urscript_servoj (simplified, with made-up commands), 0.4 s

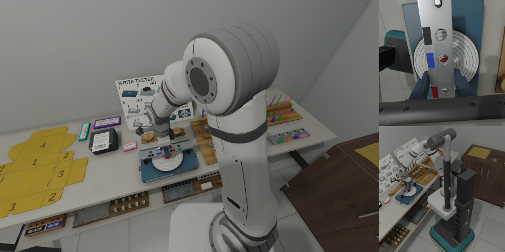R joints -38 18 122 2 43 110, 381 256 966, -7 -2 -100, 96 27 -7, 42. Torso joints 514. Base. Camera 2 150 1544, 68 0 -74, 0 -100 0
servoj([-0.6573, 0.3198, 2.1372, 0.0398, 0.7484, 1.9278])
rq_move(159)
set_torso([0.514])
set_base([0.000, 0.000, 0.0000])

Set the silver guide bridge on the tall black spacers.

servoj([-0.6569, 0.3202, 2.1469, 0.0295, 0.7211, 1.9350])
rq_move(182)
set_base([0.000, 0.000, -0.0001])
